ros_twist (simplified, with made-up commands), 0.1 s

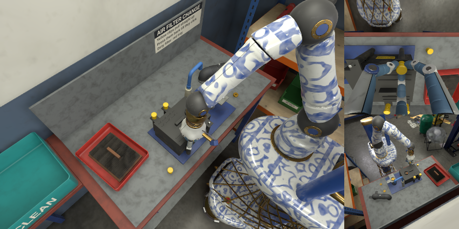R 350 260 968, 1 0 -100, 50 87 0, 14, tips 0 -15 145, 13 8 145, -12 7 145. Base. Camera 161 575 1725, 36 -39 -85, -73 -69 1

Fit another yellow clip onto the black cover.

twist: {linear: {x: 0.000, y: 0.000, z: 0.000}, angular: {x: 0.00, y: 0.00, z: 0.00}}
gripper: {position: 0.016}
thumb: {thumb_x: 0.000, thumb_y: -0.017, thumb_z: 0.008}
index: {index_x: 0.020, index_y: 0.008, index_z: 0.003}
middle: {middle_x: -0.023, middle_y: 0.008, middle_z: 0.003}
cmd_vel: {linear: {x: 0.000, y: 0.000}, angular: {z: 0.00}}
